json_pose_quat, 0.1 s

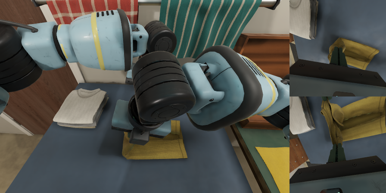R 376 43 934, 17 26 -95, 0 -96 -26, 3. L 514 44 922, -5 27 -96, 1 -96 -27, 2. Base. Head 3 46. Camera 217 4 1240, 70 4 -72, 5 -100 0
{"right": {"position": [0.376, 0.043, 0.934], "rotation": [0.132, -0.987, 0.013, -0.087], "gripper": 0.003}, "left": {"position": [0.514, 0.044, 0.922], "rotation": [0.138, -0.990, -0.006, 0.025], "gripper": 0.002}, "base": [0.000, 0.000, 0.000], "head": [0.051, 0.797]}

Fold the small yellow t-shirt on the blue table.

{"right": {"position": [0.375, 0.043, 0.934], "gripper": 0.002}, "base": [0.000, -0.006, 0.000]}
